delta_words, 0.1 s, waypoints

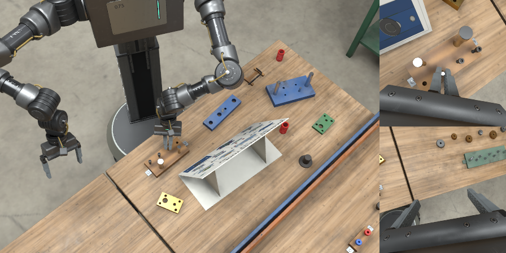R -433 1407 607, 1 91 -42, -76 -26 -59, 110. L -76 1629 799, -2 91 -42, -100 0 5, 8. Base. Camera 1679, 1 88 48, 100 -1 0

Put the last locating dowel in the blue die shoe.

R away 1 tipaway 0 L right 11 up 51 tipaway 0 close 8 B500500500
